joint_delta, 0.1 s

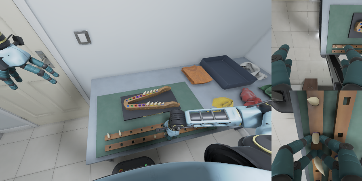R joints 44 70 -95 128 -138 69 -108, 263 -254 50, 0 -7 -100, 100 -1 0, 11, tips 19 -15 130, 19 12 130, -19 6 131, -19 -6 131. L joints 107 60 -86 97 -79 107 -51, 469 301 430, 0 0 -100, 0 -100 0, 112, tips 19 66 131, 19 -66 131, -19 -66 131, -19 66 131. Torso joints 778. Base. Head -12 52. Camera 127 -16 711, 60 -13 -79, -21 -98 0

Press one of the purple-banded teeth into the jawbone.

R500500500500500500500489t500509497i500486494m500484491r500517491 B500500500
